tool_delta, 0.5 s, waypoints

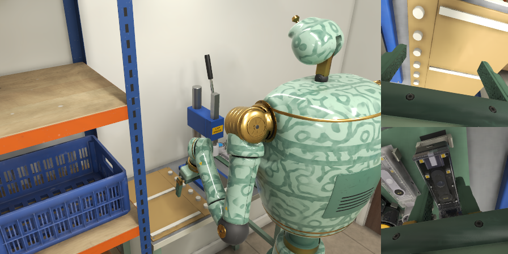R 292 896 1296, -15 97 21, -83 -1 -56, 35. L 1 823 1069, -15 96 24, -83 1 -56, 110. Base. Camera 930, 0 47 88, 100 0 0

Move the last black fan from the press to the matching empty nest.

R507500526500499500494 L500500500500500500501
